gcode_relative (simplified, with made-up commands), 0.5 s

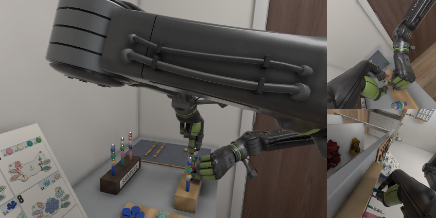R 482 248 70, 46 81 -37, -87 49 1, 0, tips 16 36 124, 17 56 126, 7 45 63, -10 43 56, -22 42 51. L 482 250 156, -1 1 -100, -80 60 1, 20, tips 15 -29 124, 24 -64 126, 7 -65 125, -10 -41 66, -21 -39 59. Base. Camera -65 479 404, 95 -22 -21, -22 -97 3

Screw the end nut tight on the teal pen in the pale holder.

T2 G91 G1 X1.0 Y-1.3 Z0.9 A0.2 B-0.5 C42.1 S19.9
